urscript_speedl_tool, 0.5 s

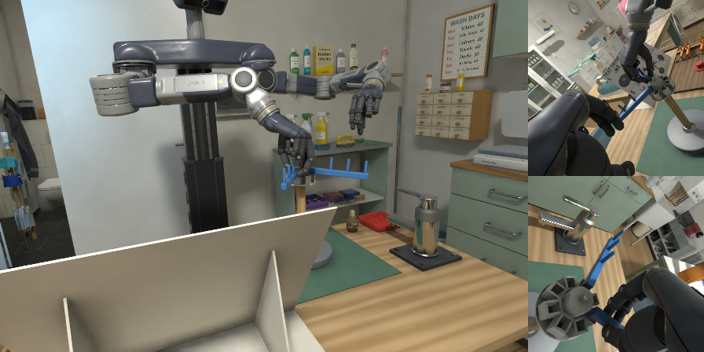R 67 157 698, -1 99 -14, 95 -4 -32, 7, tips 16 35 124, 25 56 126, 7 57 125, -11 43 56, -22 42 51. L 268 80 880, -18 94 -30, 47 35 81, 40, tips 15 -19 125, 24 -74 125, 6 -74 125, -10 -40 66, -21 -39 59. Base. Camera 402, -1 23 97, 100 5 0

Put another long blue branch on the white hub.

speedl(in_tool([0.007, 0.039, 0.002, -0.10, 0.02, -0.73]), a=5) # right
rq_move(255) # right
set_thumb([0.000, 0.000, 0.000]) # right
set_index([0.000, 0.000, 0.000]) # right
set_middle([0.000, 0.000, 0.000]) # right
set_ring([0.000, 0.000, 0.000]) # right
set_little([0.000, 0.000, 0.000]) # right
speedl(in_tool([0.000, 0.000, 0.000, 0.00, 0.00, 0.00]), a=5) # left
rq_move(150) # left
set_thumb([0.000, 0.000, 0.000]) # left
set_index([0.000, 0.000, 0.000]) # left
set_middle([0.000, 0.000, 0.000]) # left
set_ring([0.000, 0.000, 0.000]) # left
set_little([0.000, 0.000, 0.000]) # left
set_base([0.000, 0.000, 0.000])
